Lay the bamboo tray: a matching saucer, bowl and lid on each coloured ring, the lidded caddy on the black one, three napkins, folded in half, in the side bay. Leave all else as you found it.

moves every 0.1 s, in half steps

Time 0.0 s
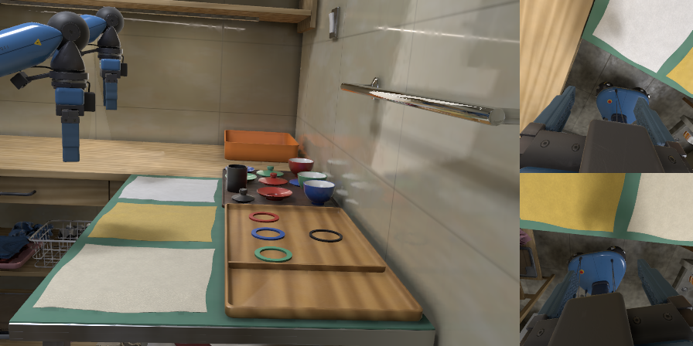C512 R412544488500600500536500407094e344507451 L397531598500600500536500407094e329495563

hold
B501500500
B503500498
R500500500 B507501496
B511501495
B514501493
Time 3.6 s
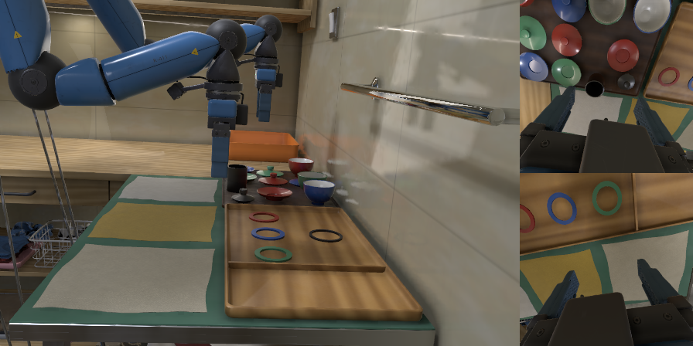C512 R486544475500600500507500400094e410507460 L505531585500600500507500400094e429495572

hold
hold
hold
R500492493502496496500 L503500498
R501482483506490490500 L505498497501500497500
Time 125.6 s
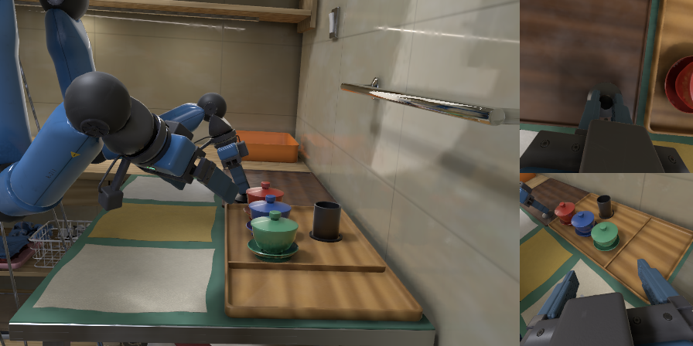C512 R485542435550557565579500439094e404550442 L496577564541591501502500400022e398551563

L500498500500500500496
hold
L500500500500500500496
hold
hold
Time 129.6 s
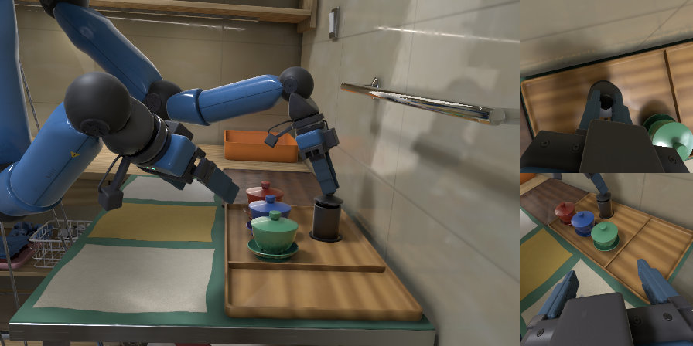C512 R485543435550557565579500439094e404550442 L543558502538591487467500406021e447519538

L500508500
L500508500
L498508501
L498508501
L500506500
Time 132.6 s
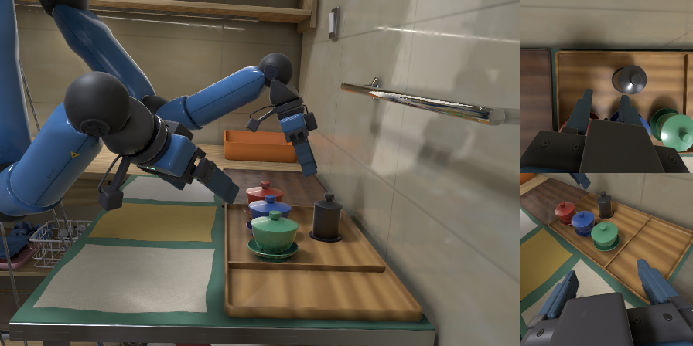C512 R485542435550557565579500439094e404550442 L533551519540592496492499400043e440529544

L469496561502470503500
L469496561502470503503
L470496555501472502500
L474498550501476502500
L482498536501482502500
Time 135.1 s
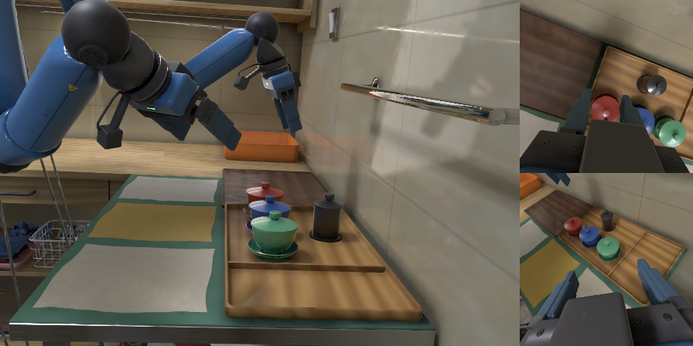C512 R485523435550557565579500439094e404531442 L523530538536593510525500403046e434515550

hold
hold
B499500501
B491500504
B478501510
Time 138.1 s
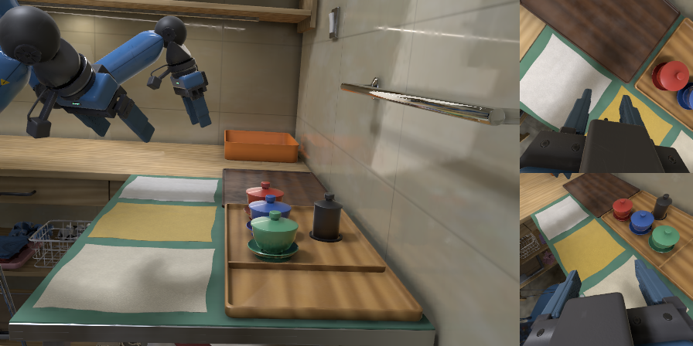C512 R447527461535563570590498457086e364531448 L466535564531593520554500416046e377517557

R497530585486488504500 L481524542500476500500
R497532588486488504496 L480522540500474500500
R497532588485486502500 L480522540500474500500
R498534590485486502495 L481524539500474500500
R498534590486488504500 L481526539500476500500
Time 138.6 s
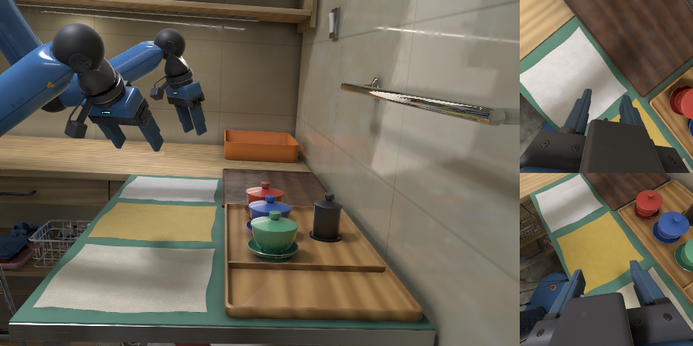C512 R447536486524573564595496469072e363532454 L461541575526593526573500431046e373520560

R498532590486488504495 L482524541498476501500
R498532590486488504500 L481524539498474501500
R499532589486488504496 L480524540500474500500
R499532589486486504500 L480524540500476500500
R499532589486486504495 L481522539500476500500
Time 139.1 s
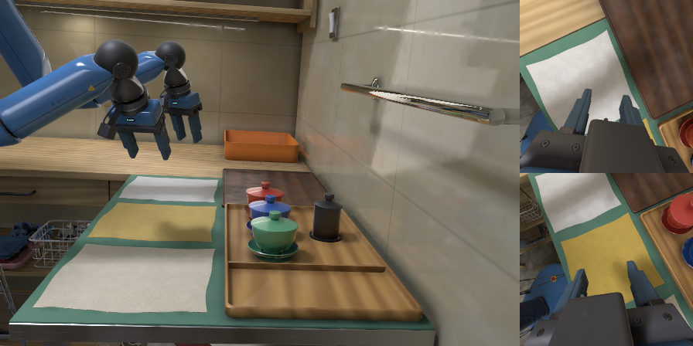C512 R446546511513583555598496482063e368531460 L456548586518593531587499450046e370521563

R499532589486488504500 L481524539500476500500
R499532589485488502496 L481524539500474500500
R498532590485486502500 L480524540500474500500
R499530589486486504495 L479524538498476501500
R499530584488488503500 L480524537498476501500
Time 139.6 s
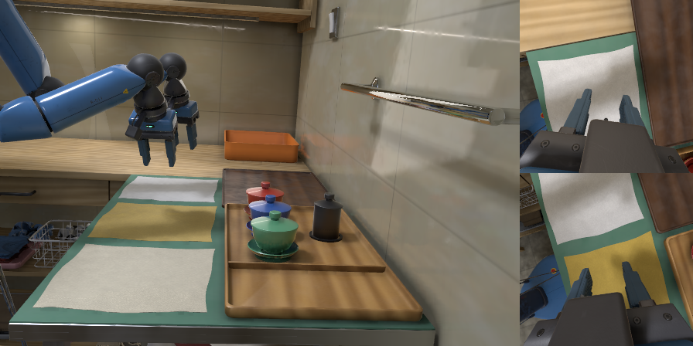C512 R446555536504590543600498495049e378526472 L450555597510594533596499473046e368522567

R499530580488490503497 L481522539500476500500
R497528569488490503500 L481522539500474500500
R499526557490492503500 L482524536500474500500
R499526545496494500500 L484528533500476500500
R498524536 L485530530500478500500
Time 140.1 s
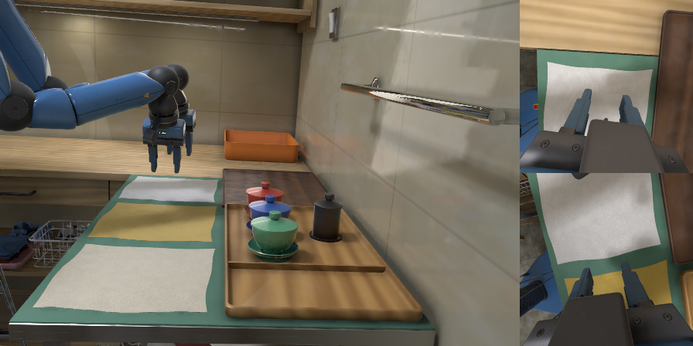C512 R446564554498594534600500504046e385520485 L445563608501594534600500497046e368522570

R499524533500500500500 L488528526500486500500
R497524534 L492526521500494500500
R496526533 L495528519
R497530530 L496530516
R500528531 L497530514500500500500
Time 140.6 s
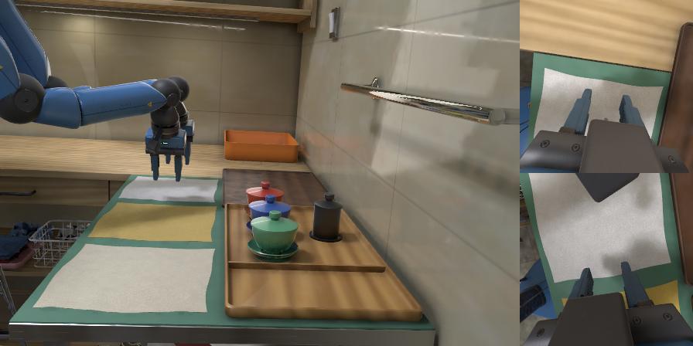C512 R445571563498594534600500504046e387517490 L443571614499594534600500504046e367522572

R499526529 L497530514
R497522523 L499522510
R498516515 L500514507
R500508507 L499508503
hold
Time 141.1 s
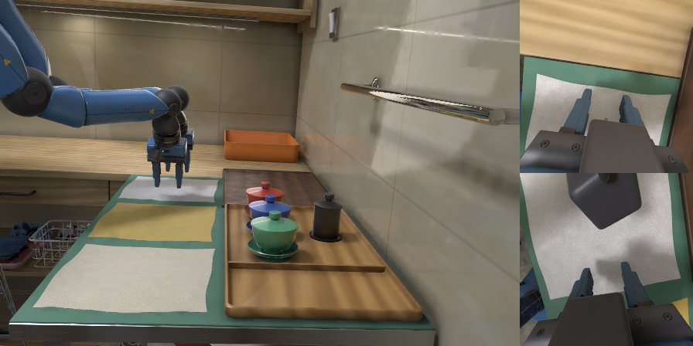C512 R445577569498594534600500504046e389514494 L443577617499594534600500504046e367522573

hold
hold
hold
R500506500 L500506500
R500512500 L500512500
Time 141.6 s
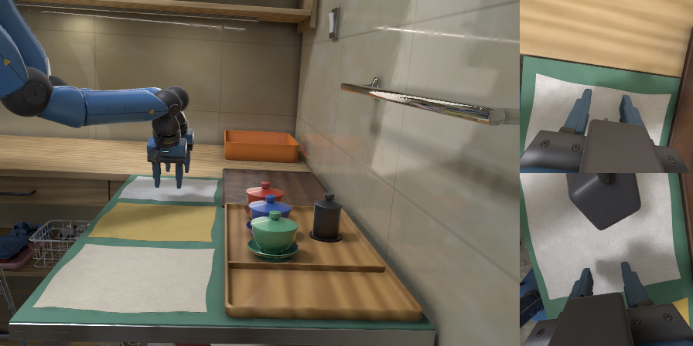C512 R445577569498594534600500504046e389514494 L443577616499594534600500504046e367522573

R500514500 L500514500
R500516500 L500516500
R500516500 L500516500
R499514498 L499514498
R497514499 L499514498
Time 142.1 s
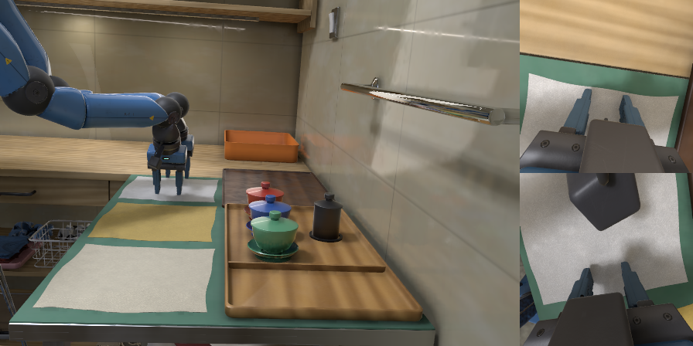C512 R445582569498594534600500504046e389514494 L443582616499594534600500504046e367522573

R498514501 L500512500
R500506500 L500506500
R500504500 L500504500
hold
hold
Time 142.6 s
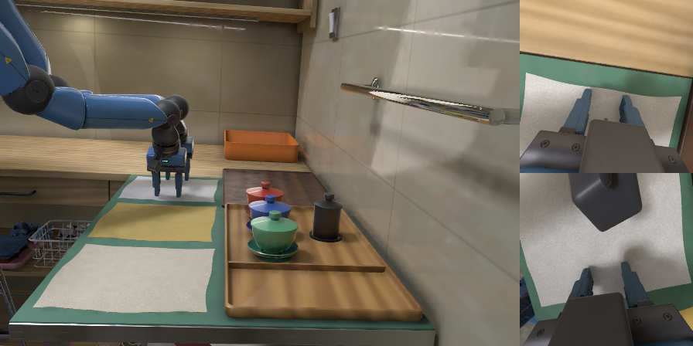C512 R445583569499594534600500504046e389513494 L443583616499594535600500504046e368522573

R500504500500500500495 L500504500500500500495
hold
hold
hold
hold
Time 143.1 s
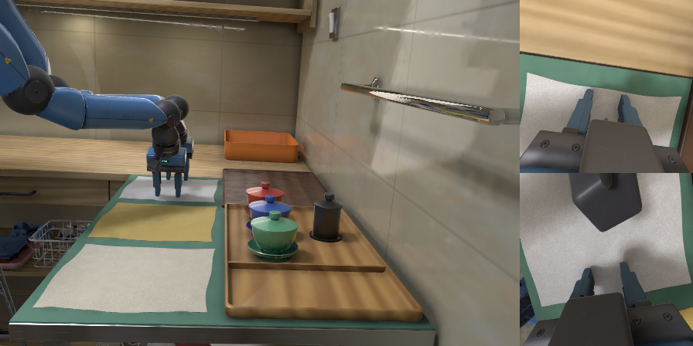C512 R445583569499594534600500504041e389513494 L443583616499594535600500504041e368522573

hold
R500504500500500500494 L500504500500500500495
hold
hold
hold
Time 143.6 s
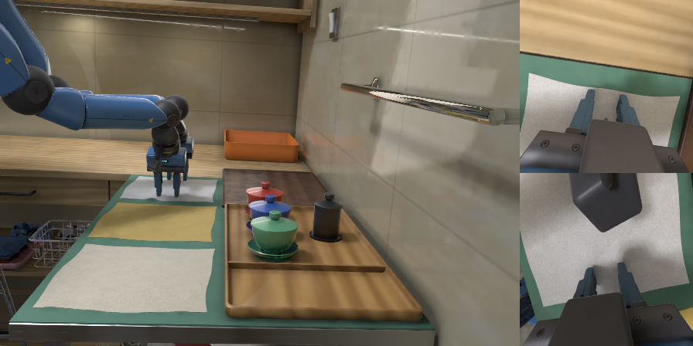C512 R445583569499594535600500504036e389514494 L443583616499594535600500504037e368522573

R500504500500500500495 L500504500500500500494
hold
hold
hold
R500504500498500501495 L500504500498500501495
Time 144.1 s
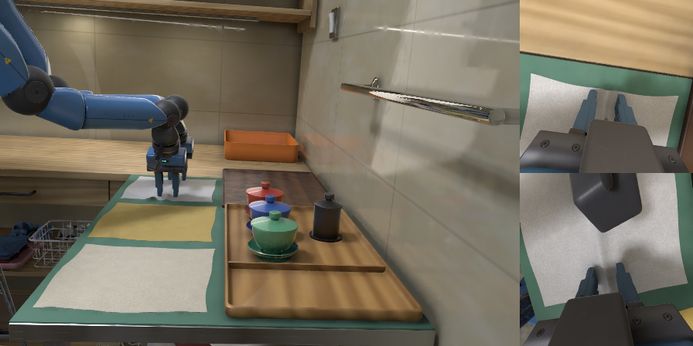C512 R445583569499594535600500504031e389514494 L443583616499594535600500504031e368522573

hold
R500504500500500500500 L501504502500500500500
hold
R500504500500500500495 L500504500500500500495
hold
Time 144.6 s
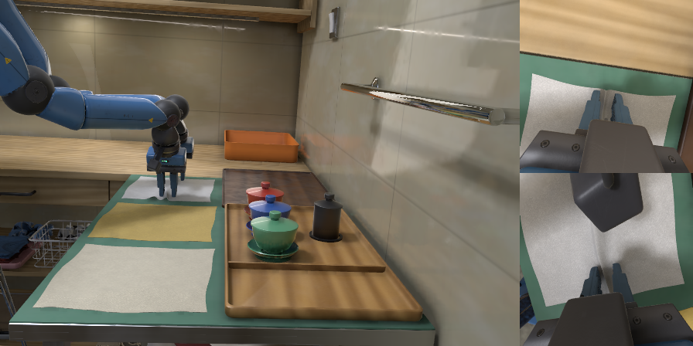C512 R445583569499594534600500504021e389513494 L443583616499594535600500504021e368522573

hold
hold
R500504500500500500494 L500504500500500500495
hold
hold
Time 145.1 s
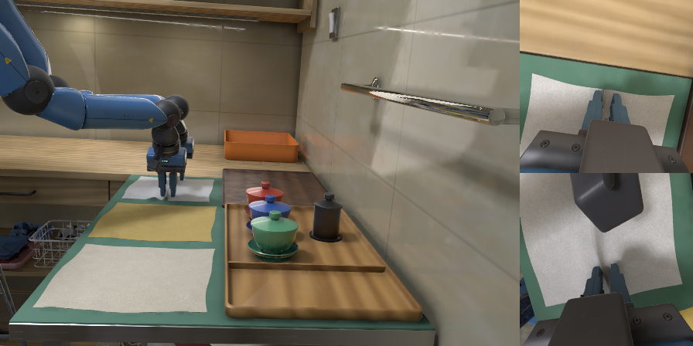C512 R445583569499594535600500504015e389514494 L443583616499594535600500504016e368522573

hold
R499504498498500501496 L498504501500500500496
hold
L498504501498500501497
R499504498500500500500
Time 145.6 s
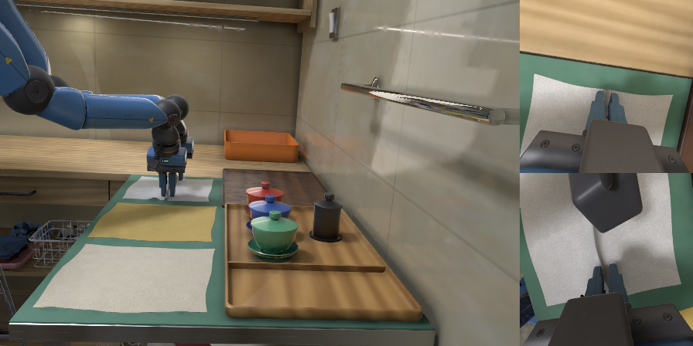C512 R445583569499594534600500504012e389513495 L443583616499594534600500504010e368522573

R500504500500500500497 L500504500500500500497
hold
L500504500500500500505
hold
hold
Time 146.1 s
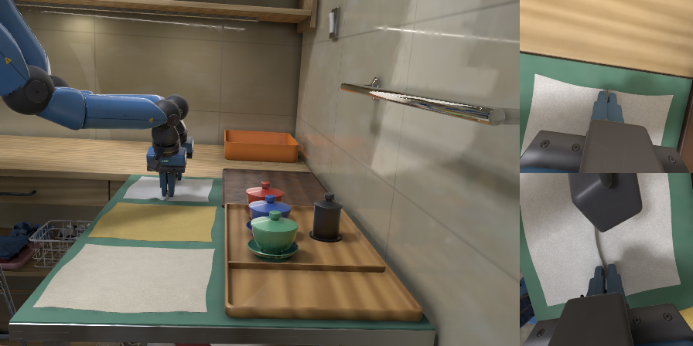C512 R445583569499594534600500504008e389513495 L443583616499594534600500505006e368522573

hold
R499504498500500500497 L500504500500500500497
hold
hold
L500504500501500502506
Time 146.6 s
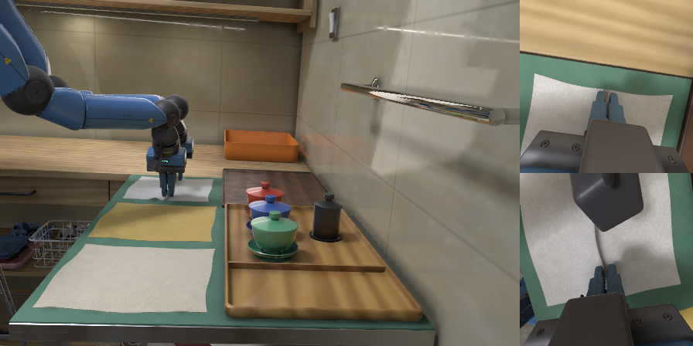C512 R445583569499594534600499504008e389514494 L443583616499594534600499505007e368522573

hold
hold
hold
R502504499500500500505
L500504500498500501495
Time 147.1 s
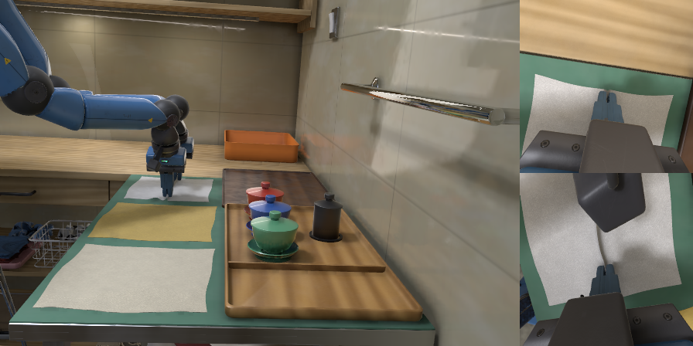C512 R445583569499594535600500504002e389514494 L443583616498594535600500505003e368521573

hold
hold
R500504500498500501495
hold
hold
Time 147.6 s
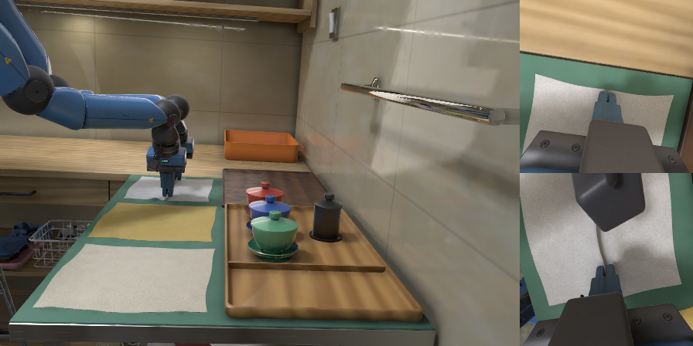C512 R445583569499594534600500504002e389513495 L443583616498594534600500505002e368521573

hold
hold
hold
hold
hold
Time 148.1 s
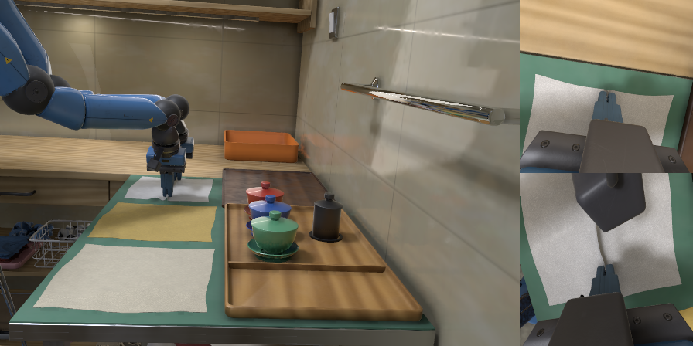C512 R445583569499594534600500504002e389513495 L443583616498594534600500505002e368521573

hold
R502496499 L500496500
R502486499 L500486500502500499500
R500474500503500501500 L500474500
R499466498 L500466500
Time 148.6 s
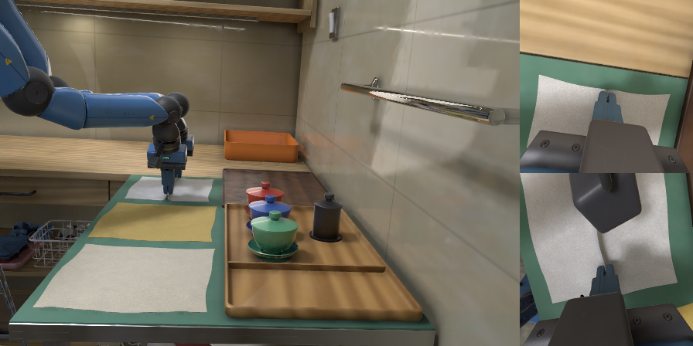C512 R445580569498594535600500504002e389514494 L443580616499594535600500505002e367522573

R499462498 L500460500503500501500
R500460500502500499500 L500460500
R500462500503500501500 L500462500
R500462500503500501500 L498462501503500501500
R500462500 L498460501
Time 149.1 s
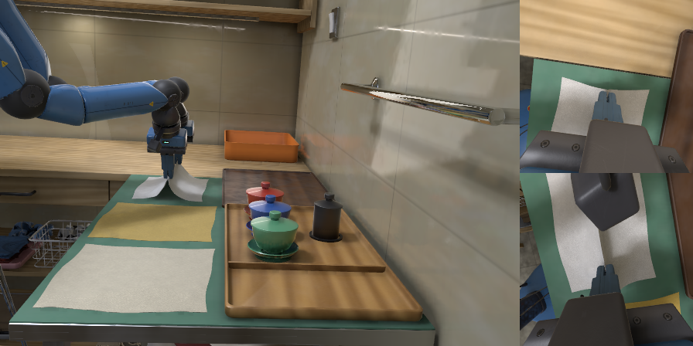C512 R445569569499593537600500504002e388515492 L443569616498593537600500504002e367522573

R497462499503500501500 L500462500
R497460499 L500460500503500501500
R500462500 L500460500
R501460502 L500462500503500501500
R500460500503500501500 L500462500
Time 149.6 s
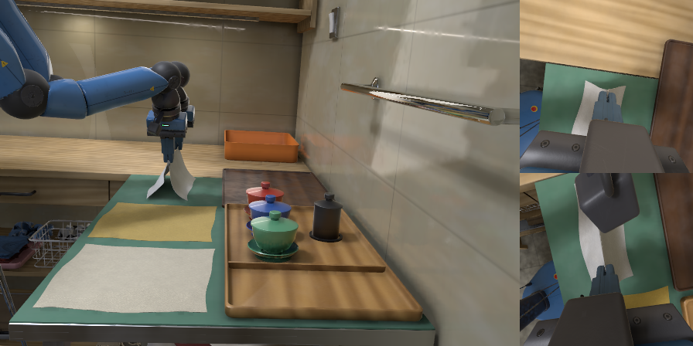C512 R445558569499592538600500504002e388515492 L443558616498592539600500504002e369521573

R499462498 L498460501502500499500
R499462498503500501500 L500460500502500499500
R500462500 L500464500503500501500
R500466500 L500468500
R500474500 L500474500
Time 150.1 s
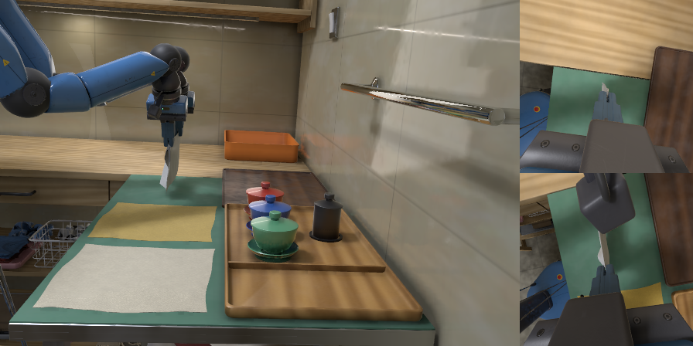C512 R445548569498592540600500504002e389514493 L443548616499592540600500504002e371520573

R500482500502500499500 L500482500
R500490500 L498490501503500501500
hold
L500498500
hold
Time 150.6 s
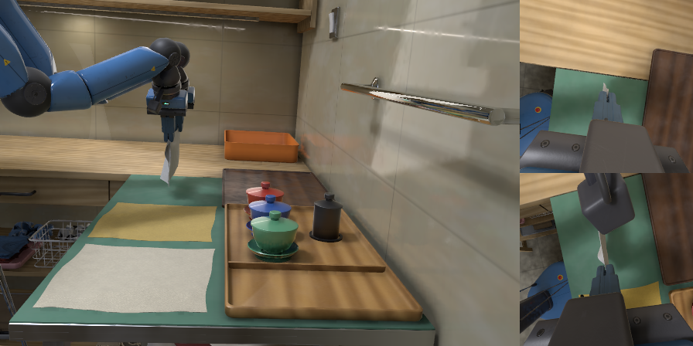C512 R445546569499591541600500504002e389514493 L443546616498591541600500504002e372519573

L500500500
hold
hold
hold
hold
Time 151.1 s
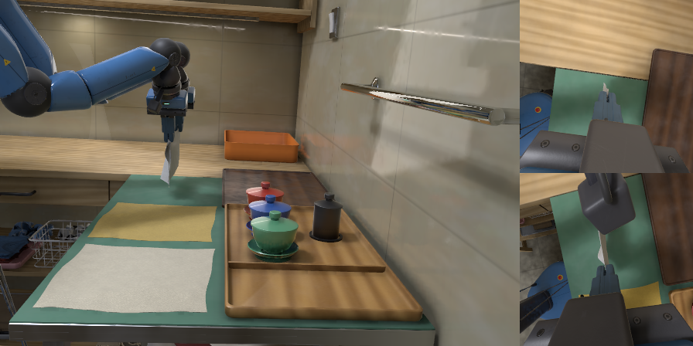C512 R445546569499591541600500504002e389514493 L443546616498591541600500504002e372519573

R498498492500502500500 L503498493499502498500
R498498485500506500500 L508498486501506497500
R497498476500508500500 L512498477501510497500
R495498468501512502500 L517498469501512497500
R495498461501516502500 L520498463501514495500
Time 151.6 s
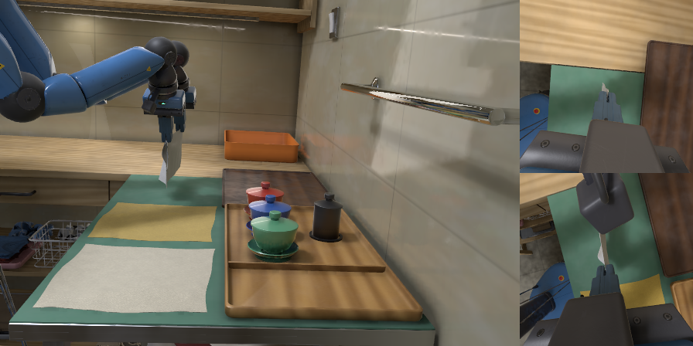C512 R444545564501591541600500497002e387517489 L446545611503591541600498497002e371520571

R495498456500518500500 L523498456500518493500
R493498453500520500500 L526498450500520493500
R494498450500520500500 L527498444500522493500
R494498448502522499500 L530498440499522491500
R494498448502522499500 L530498440499522491500
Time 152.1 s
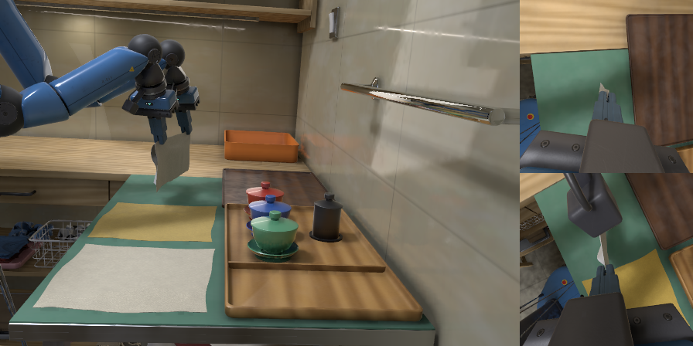C512 R443545551509591541598500478002e380524481 L453545597517590539597491479002e369521566

R494498450500522500500 L528498441500522493500
R495498452500522500500 L528496441499522491500
R493498453500522500500 L528496441498522492500
R494498455500520500500 L526498442498522492500
R497498460500518500500 L525498448499520494500
